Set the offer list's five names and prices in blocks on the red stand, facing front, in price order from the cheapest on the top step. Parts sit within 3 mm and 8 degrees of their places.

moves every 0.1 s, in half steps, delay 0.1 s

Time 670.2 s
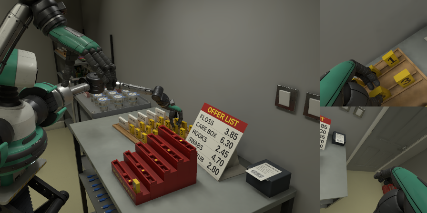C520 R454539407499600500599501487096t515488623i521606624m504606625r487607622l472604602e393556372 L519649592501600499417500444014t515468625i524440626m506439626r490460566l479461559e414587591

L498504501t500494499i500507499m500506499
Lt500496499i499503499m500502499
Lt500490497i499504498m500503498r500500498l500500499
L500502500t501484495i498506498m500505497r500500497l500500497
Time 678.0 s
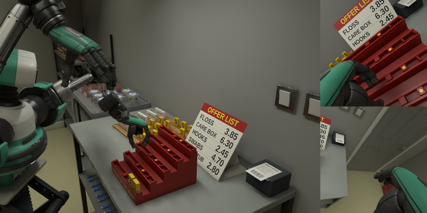C520 R454540407499600500599501487096t515488623i521606624m504606625r487607622l472604602e393557372 L476625501501600499413501450033t515477625i523430626m506430625r490460566l479461559e425566571

L516482605
L517492607501496502500
L517500607
L519508606502496499500e445530557
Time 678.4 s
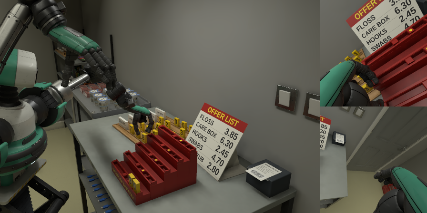C520 R454539407500600500599500487096t515488623i521606624m504606625r487607622l472604602e393556372 L479622523501600498415500448033t515477625i523430626m506430625r490460566l479461559e414573587

L520518603502496499500
L521528601
L523536600501496502500
L523540600
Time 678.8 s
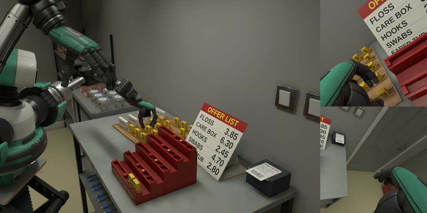C520 R454539407500600500599500487096t515488623i521606624m504606625r487607622l472604602e393556372 L484627545501600499416500446033t515477625i523430626m506430625r490460566l479461559e404581596

L524542597502498499500
L522544594502498499500
L519540582
L517534569
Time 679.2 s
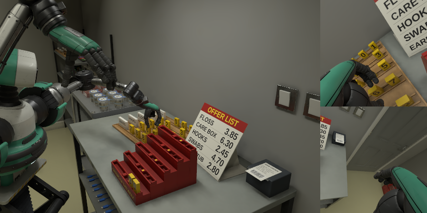C520 R454539407499600500599500487096t515488623i521606624m504606625r487607622l472604602e393556372 L489636565500600499417500445033t515477625i523430626m506430625r490460566l479461559e397587601

L511528548
L506520528
L502512510
hold
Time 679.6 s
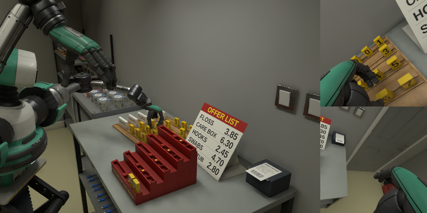C520 R454539407499600500599500487096t515488623i521606624m504606625r487607622l472604602e393556372 L491641574501600499417500445033t515477625i523430626m506430625r490460566l479461559e395589602

hold
L500498500
L500500500t500496500i500503500m500503500
L499512498t500493500i500505500m500505500
L499526498i500505500m500505500
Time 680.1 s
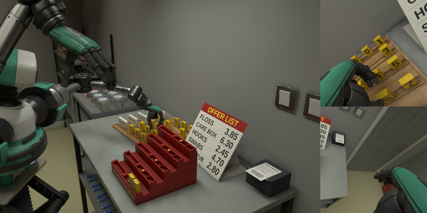C520 R454539407499600500599500487096t515488623i521606624m504606625r487607622l472604602e393556372 L491642574501600499417500445029t515475625i523431626m506431625r490460566l479461559e395590602

L499534498t500494500i500506500m500505500
L500534500t500495500i500506500m500505500
L499526498t500495500i500506500m500505500
L500516500t500494500i500506500m500505500
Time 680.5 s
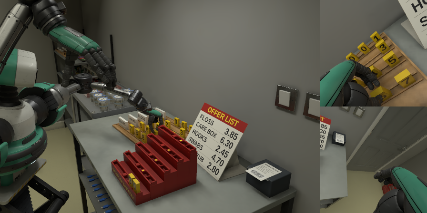C520 R454539407499600500599501487096t515488623i521606624m504606625r487607622l472604602e393556372 L491649574501600499417500445015t515468625i523439626m506438625r490460566l479461559e395590601

Lt500498500m500505500
Lt500497499i500502499m500501500
Lt500491497i500504498m500502498r500500499l500500499
Lt501485495i499506498m500504498r500500497l500500497
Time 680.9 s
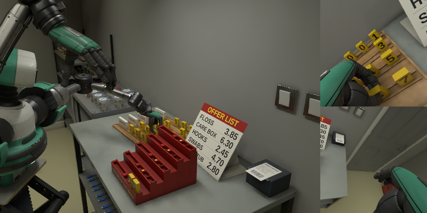C520 R454539407500600500599500487096t515488623i521606624m504606625r487607622l472604602e393556372 L491650574501600499417500445011t515467625i524441626m506441626r490460566l479461559e396591601

Lt502483494i499508497m500506497l501500497
Lr500500497
L500498500i498509497m499507497r500500497l501499498
L499486498l501500498
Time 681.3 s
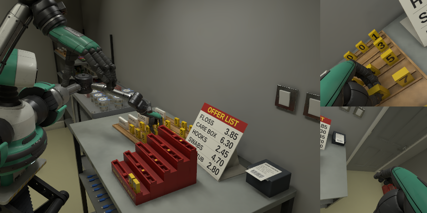C520 R454539407499600500599500487096t515488623i521606624m504606625r487607622l472604602e393556372 L491650574501600499417500445009t515465624i524441626m507441625r490460562l479461556e396591601

L498470496r500500497l500500498
L495454485l500500498
L492444468r500499497l500500498
L484438443
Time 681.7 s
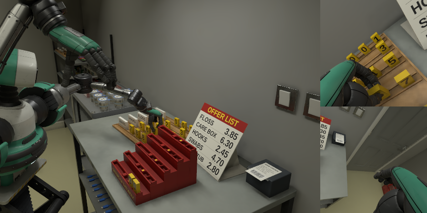C520 R454539407499600500599501487096t515488623i521606624m504606625r487607622l472604602e393556372 L491643572501600499417500445009t515465624i524441626m506441625r490460559l479460554e396589601

L475438423l500499498
L467442412500502500500t502485495r499499498e522474485
L462448405e529468482
L460456401498502501500e531466481
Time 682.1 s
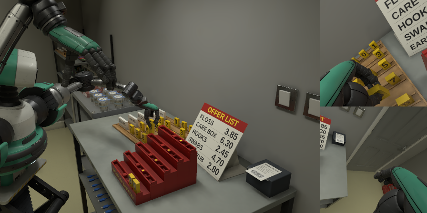C520 R454539407499600500599501487096t515488623i521606624m504606625r487607622l472604602e393556372 L485631555502600499416501445009t515465624i524441626m506441625r490458557l478459551e400584599

L460462401499504503500r500498499l500499499e540466472
L461466399e546460465
L462472396500504500500e548458460
L465482393500504500500e552456451
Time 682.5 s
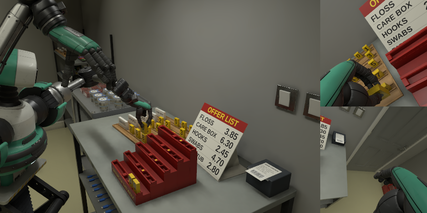C520 R454539407499600500599500487096t515488623i521606624m504606625r487607622l472604602e393556372 L476623535501600499415500447009t515465624i524441626m506441625r490457556l478458551e409576592

L469490391499504503500
L474498388499504503500
L477510389
L479520390498504501500e559476413
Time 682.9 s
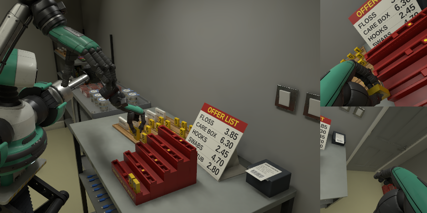C520 R454539407499600500599500487096t515488623i521606624m504606625r487607622l472604602e393556372 L470622512500600500414500449009t515465624i524441626m506441625r490457555l478458550e422569577

L482526391e553478406
L483532393500504500500
L485538397
L488540408
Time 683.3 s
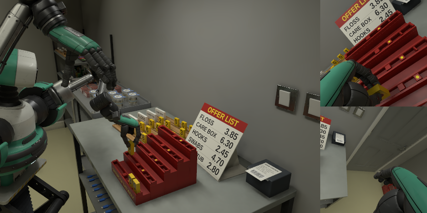C520 R454539407500600500599500487096t515488623i521606624m504606625r487607622l472604602e393556372 L466628489500600500413500451009t515465624i524441626m506441625r490457555l478458550e433567557

L492536422
L495530447497502499500e516508448
L497524470
L499512489
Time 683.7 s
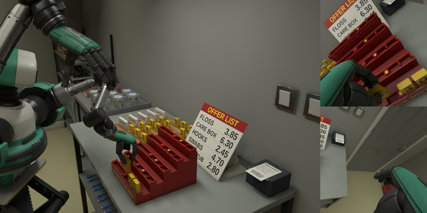C520 R454540407499600500599501487096t515488623i521606624m504606625r487607622l472604602e393557372 L465635475500600500412500452009t515465624i524441626m506441625r490457555l478458550e437569545

L499504498
hold
hold
L497508499502500495500
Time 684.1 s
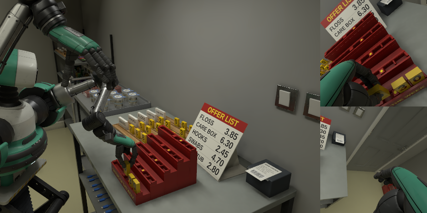C520 R454539407499600500599500487096t515488623i521606624m504606625r487607622l472604602e393556372 L465636474500600499412500452009t515465624i524441626m506441625r490457555l478458550e437569545

L495516498503500492500
L496520497
L499520498501500497500
L500520500
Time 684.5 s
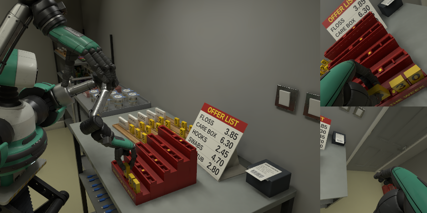C520 R454539407499600500599500487096t515488623i521606624m504606625r487607622l472604602e393556372 L464640473504600501412504452009t515465624i524441626m506441625r490457555l478458550e438571543

L498518501
L498514501
L500510500
hold
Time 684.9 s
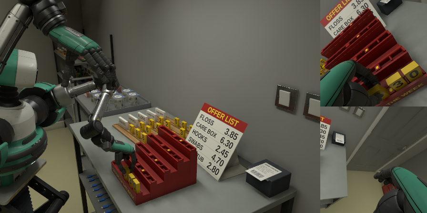C520 R454539407499600500599501487096t515488623i521606624m504606625r487607622l472604602e393556372 L464643474504600501412504452009t515465624i524441626m506441625r490457555l478458550e439572542

hold
hold
L500500500t501493498i499505498m500504498
L500502500t499500500i500501500m500501500
Lt500501500i500499500m500499500
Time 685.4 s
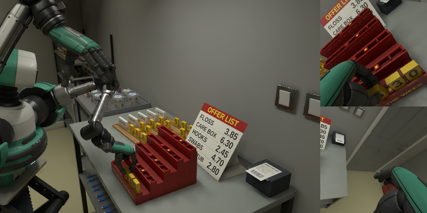C520 R454539407499600500599500487096t515488623i521606624m504606625r487607622l472604602e393556372 L464644474504600501412504452010t515466625i524441626m506441625r490457555l478458550e439572542

Lt500501500i500498500m500498500
Lt500501500i500497500m500497500
L500496500t500502500i500497500m500497500
L500484500t500508500i500492500m500492500r500502504l500501503
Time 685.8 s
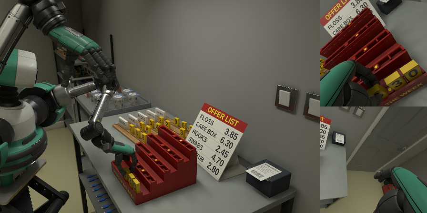C520 R454540407499600500599501487096t515488623i521606624m504606625r487607622l472604602e393557372 L464644473504600501412504452016t515468625i524438626m506438625r490457555l478458550e439572542

L498470501t500509500i500491500m500492500
L499462503r500502507l501502506
L502458510i500497500r500500504l501501503e489474514
L506460528r500500504
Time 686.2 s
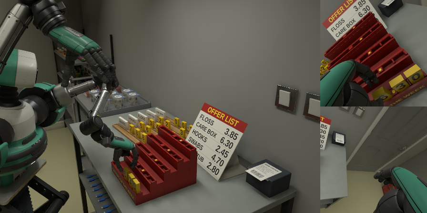C520 R454539407499600500599501487096t515488623i521606624m504606625r487607622l472604602e393556372 L465637474504600501412504452032t515477625i524429626m506430625r490459562l478460556e437569544

L512466550l500500502
L518472576r500500502
L524470593500498500500r500500502
L525468601l500500502e458498595
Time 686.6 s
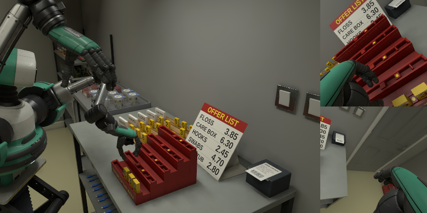C520 R454540407499600500599501487096t515488623i521606624m504606625r487607622l472604602e392556372 L468630488504600501412504452033t515477625i524429626m506430625r490459565l478460558e433567559

L526468603501498502500r500501501e451500594
L527468604501498502500e448508586
L529472604e444514584
L530482605500498500500
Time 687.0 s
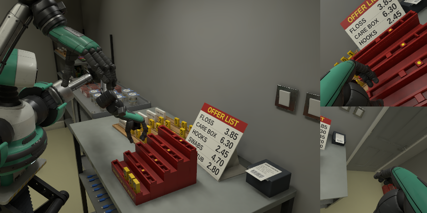C520 R454540407499600500599500487096t515488623i521606624m504606625r487607622l472604602e393556372 L474624510504600500413503451033t515477625i524429626m506430625r490460566l478460559e422569578

L534488606500496500500
L536494605
L538500604501498502500
L539508603501498502500e455528541
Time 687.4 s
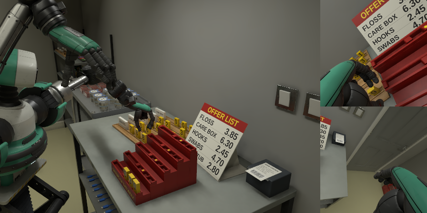C520 R454539407499600500599500487096t515488623i521606624m504606625r487607622l472604602e393556372 L481622532503600500414502450033t515477625i524429626m506430625r490460566l478460559e411576591

L541512602e460524532
L542512599500496500500e466526527
L544516599e473526522
L547518600e480518514
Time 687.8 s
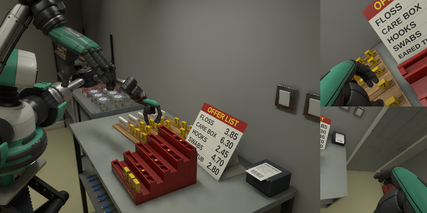C520 R454539407499600500599500487096t515488623i521606624m504606625r487607622l472604602e393556372 L491625553502600499415501448033t515477625i524429626m506430625r490460566l478460559e404581596

L547520600500498500500
L548520597
L549522594500498500500
L550522593502496499500
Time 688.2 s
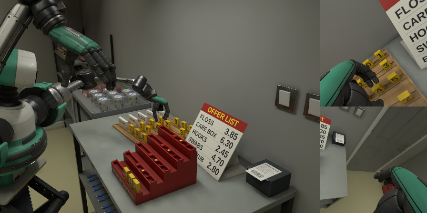C520 R454539407500600500599500487096t515488623i521606624m504606625r487607622l472604602e393556372 L501630574501600499415501447033t515477625i524429626m506430625r490460566l478460559e402584598

L550522593
L550522593499498498500e520498486
L550524593e526496485
L550520593500498500500e535496477
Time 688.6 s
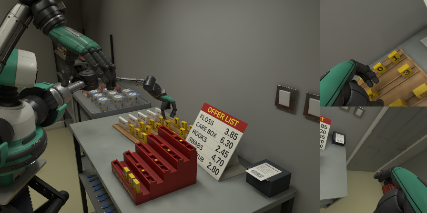C520 R454539407500600500599500487096t515488623i521606624m504606625r487607622l472604602e393556372 L511635594501600499416500446033t515477625i524429626m506430625r490460566l478460559e406584596

L549522590
L545518581
L539516568
L528516546
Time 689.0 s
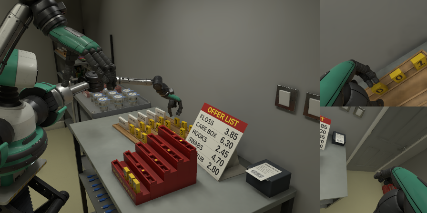C520 R454539407499600500599500487096t515488623i521606624m504606625r487607622l472604602e393557372 L520639612500600499417500445033t515477625i524429626m506430625r490460566l478460559e415586589

L518516525
L509510509
hold
hold
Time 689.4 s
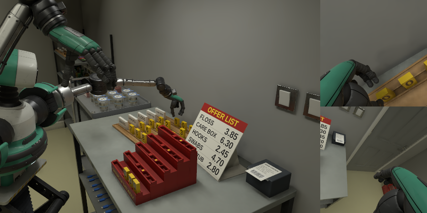C520 R454539407499600500599500487096t515488623i521606624m504606625r487607622l472604602e393557372 L523641616501600499417500445033t515477625i524429626m506430625r490460566l478460559e418587587

L501498497
L502500499t500496500i500504500m500503500
L502512499t500494500i500507500m500505500
L502528499t500494500i500507500m500505500
L500536500500498500500t500494500i500507500m500505500
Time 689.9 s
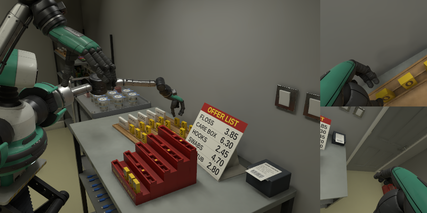C520 R454539407499600500599500487096t515488623i521606624m504606625r487607622l472604602e393557372 L523643616501600499417501445024t515473625i524434626m506433625r490460566l478460559e419588587

L500536500t500495500i500507500m500505500
L500526500t500495500i500507500m500505500
L500514500t500494500i500507500m500505500
Lt500499499i500502499m500505500
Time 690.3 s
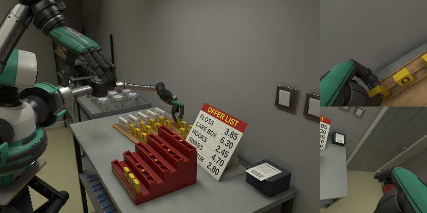C520 R454539407499600500599501487096t515488623i521606624m504606625r487607622l472604602e393557372 L523649616501600499417501444013t515468625i524442626m506439625r490460566l478460559e420591586

Lm500505500
L500502500t501492498i499506498m500501499
Lt501486497i499508498m500502498r500500498l501500498
Lt502481495i498510498m500505497r500500497
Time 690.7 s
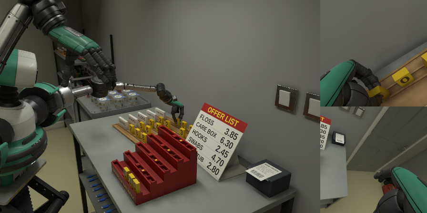C520 R454539407499600500599500487096t515488623i521606624m504606625r487607622l472604602e393557372 L523650615501600499417501444011t515468625i525443626m506442626r490460566l478460559e420591586

Li497511497m500507497r500500497l501499497
L498498501i497511496r500500497
L500488500r500500497l500500498
L499474498r500500497l500500498
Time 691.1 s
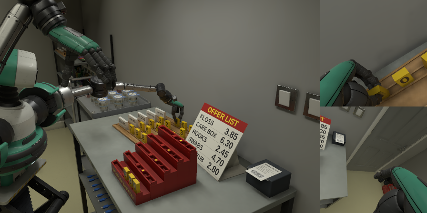C520 R454540407499600500599501487096t515488623i521606624m504606625r487607622l472604602e393557372 L523649616501600499417501444009t514466625i524443627m507442625r490460562l479460556e419590586

L497458484
L491448467r500499497l500499498e482472513
L486442442e475466516
L482440424e473468517
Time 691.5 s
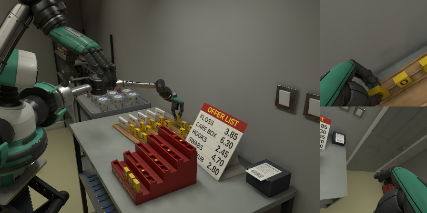C520 R454539407499600500599500487096t515488623i521606624m504606625r487607622l472604602e393556372 L522641611501600499417501444009t514466625i524444626m507441625r490459559l478459553e416585589

L482444409500502500500r500499498l500499498e478476515
L481446403e484480508
L482448400e492480502
L481452398t504483494r499499499e502480495
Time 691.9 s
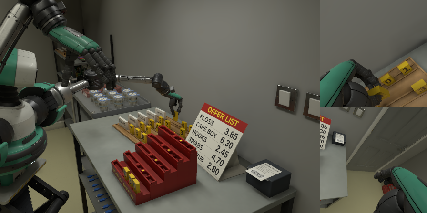C520 R454539407499600500599501487096t515488623i521606624m504606625r487607622l472604602e393556372 L518629592502600500417501445009t514466625i524444626m507441625r490458556l478458551e412581591

L480452397498502501500e505478491
L480454397e509476487
L478456397499502503500e512476483
L478456396501504502500e518470476
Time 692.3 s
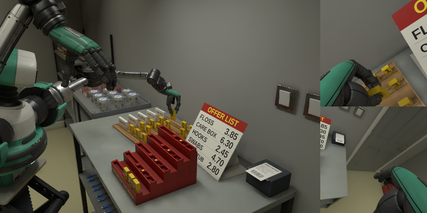C520 R454539407499600500599501487096t515488623i521606624m504606625r487607622l472604602e393556372 L514619570502600499416501445009t514466625i524444626m507442625r490458556l478458551e413576589

L478458396
L478462396
L477464394498502501500
L473470396e522468463
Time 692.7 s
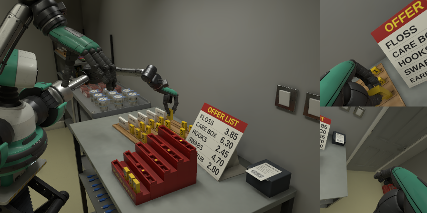C520 R454539407499600500599501487096t515488623i521606624m504606625r487607622l472604602e393557372 L509611548501600500415501447009t514466625i524444626m507442625r490458556l478458551e418570583

L472478394498502501500
L473486391
L473498391501504502500
L472502389e528480447
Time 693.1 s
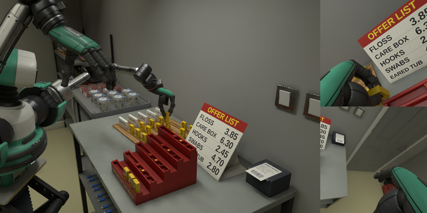C520 R454539407500600500599500487096t515488623i521606624m504606625r487607622l472604602e393556372 L503607526501600499415501448009t514466625i524444626m507442625r490458556l478458551e423565573

L473510391e529480440
L473516391498502501500e528484438
L472524394498504501500e529492435
L473530396e528498434
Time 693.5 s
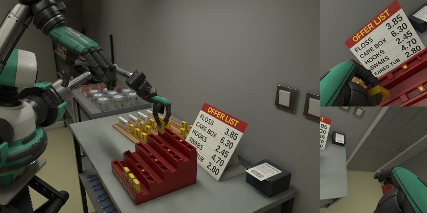C520 R454539407499600500599500487096t515488623i521606624m504606625r487607622l472604602e393556372 L497610503500600500414500450009t514466625i524444626m507442625r490458556l478458551e429562560

L474536397e529504429
L476540397500502500500e526506424
L476544397t504483495m499508496r500499500e523510421
L477544400498502501500e518512421
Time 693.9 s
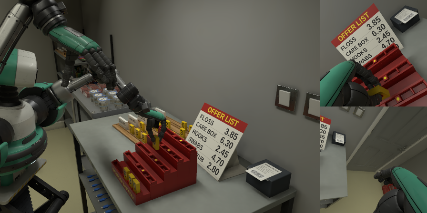C520 R454539407499600500599501487096t515488623i521606624m504606625r487607622l472604602e393556372 L492618481500600500413500451009t514466625i524444626m507442625r490458556l478458551e435563544

L481540412
L486538427
L491532449
L495526471
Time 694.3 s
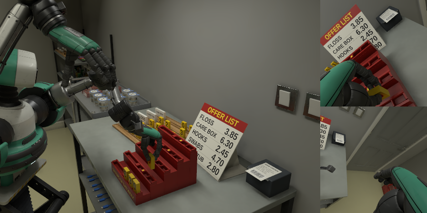C520 R454539407499600500599500487096t515488623i521606624m504606625r487607622l472604602e393556372 L488626464499600500413499451009t515467625i524444626m506442625r490457556l478458551e437567530

L499514487
hold
hold
hold
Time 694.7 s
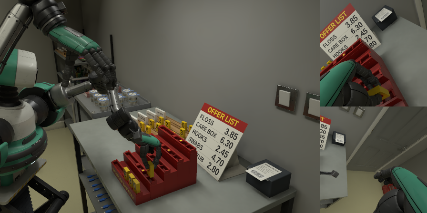C520 R454539407499600500599500487096t515488623i521606624m504606625r487607622l472604602e393556372 L488629461500600499413499451009t515467625i524444626m506442625r490457556l478458551e438568528

hold
L500508500496494497500
L500514500494490496500
L500520500495492498500
L500520500
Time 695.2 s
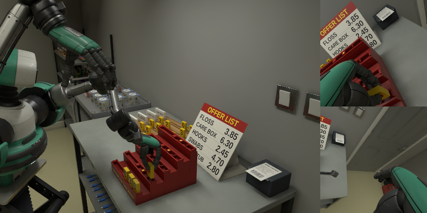C520 R454539407499600500599501487096t515488623i521606624m504606625r487607622l472604602e393556372 L488631461501600496415499448009t515467625i524444626m506442625r490457556l478458551e438569529

L500520500
L500518500
L498514501
L498510501
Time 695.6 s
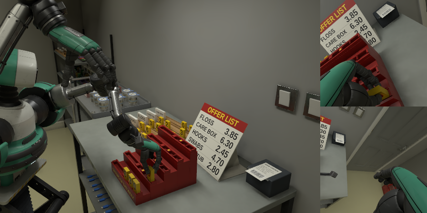C520 R454539407499600500599500487096t515488623i521606624m504606625r487607622l472604602e393556372 L488635461501600496415499447009t515467625i524444626m506442625r490457556l478458551e439571529

hold
L500502500
hold
hold
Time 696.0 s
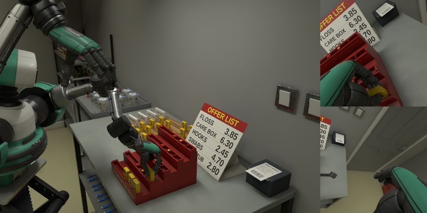C520 R454539407499600500599500487096t515488623i521606624m504606625r487607622l472604602e393556372 L488636461501600496415499447009t515467625i524443626m506442625r490457556l478458551e439571529

Lt503487496i498507498m500505498
L500502500t501495499i500502499m500502499
Lt500501500i500499500m500499500
Lt500501500i500499500m500499500
L500500500t500502500i500498500m500498500
L500496500t500502500i500498500m500498500
L500484500t500505500i500494500m500494500r500501501l500501501
